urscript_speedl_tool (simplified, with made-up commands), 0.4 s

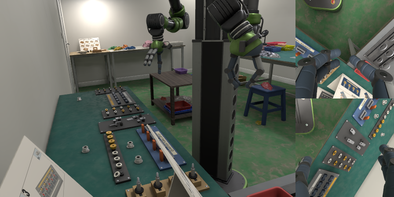R 19 212 1152, -23 88 -41, -43 -47 -77, 126, tips 0 -75 146, 12 74 147, -12 74 147. L 288 190 675, 0 100 0, 80 0 -60, 17, tips 0 18 146, 12 -16 146, -12 -16 146. Base. Camera 450, -2 31 95, 100 6 0

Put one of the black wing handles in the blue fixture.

right: speedl(in_tool([0.000, 0.000, 0.000, 0.00, 0.00, 0.00]), a=5)
right: rq_move(0)
right: set_thumb([0.000, 0.000, 0.000])
right: set_index([0.000, 0.000, 0.000])
right: set_middle([0.000, 0.000, 0.000])
left: speedl(in_tool([0.000, 0.000, 0.000, 0.00, 0.00, 0.00]), a=5)
left: rq_move(222)
left: set_thumb([0.000, 0.000, 0.000])
left: set_index([0.000, 0.000, 0.000])
left: set_middle([0.000, 0.000, 0.000])
set_base([0.008, 0.029, -0.612])
